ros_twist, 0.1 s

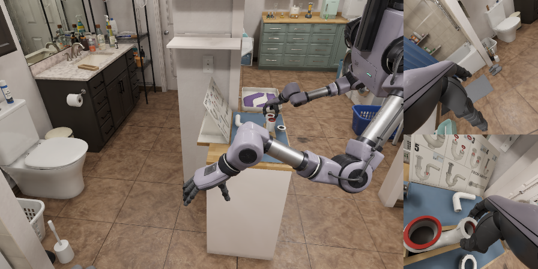R 314 -481 127, 0 1 -100, 79 -62 0, 47, tips 15 16 124, 23 76 125, 5 78 125, -12 43 56, -28 40 51. L 592 425 331, 0 0 -100, -100 0 0, 96, tips 15 12 123, 26 -105 124, 5 -106 125, -16 -106 122, -40 -102 103. Base. Camera 522 996 919, 12 -83 -54, -99 -14 -2

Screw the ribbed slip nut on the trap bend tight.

right_twist: {linear: {x: -0.004, y: 0.000, z: 0.002}, angular: {x: -0.01, y: -0.02, z: -1.95}}
right_gripper: {position: 0.032}
right_thumb: {thumb_x: 0.000, thumb_y: 0.000, thumb_z: 0.000}
right_index: {index_x: 0.000, index_y: 0.000, index_z: 0.000}
right_middle: {middle_x: 0.000, middle_y: 0.000, middle_z: 0.000}
right_ring: {ring_x: 0.000, ring_y: 0.000, ring_z: 0.000}
right_little: {little_x: 0.000, little_y: 0.000, little_z: 0.000}
left_twist: {linear: {x: 0.000, y: 0.000, z: 0.000}, angular: {x: 0.00, y: 0.00, z: 0.00}}
left_gripper: {position: 0.096}
left_thumb: {thumb_x: 0.000, thumb_y: 0.000, thumb_z: 0.000}
left_index: {index_x: 0.000, index_y: 0.000, index_z: 0.000}
left_middle: {middle_x: 0.000, middle_y: 0.000, middle_z: 0.000}
left_ring: {ring_x: 0.000, ring_y: 0.000, ring_z: 0.000}
left_little: {little_x: 0.000, little_y: 0.000, little_z: 0.000}
cmd_vel: {linear: {x: 0.000, y: 0.000}, angular: {z: 0.00}}
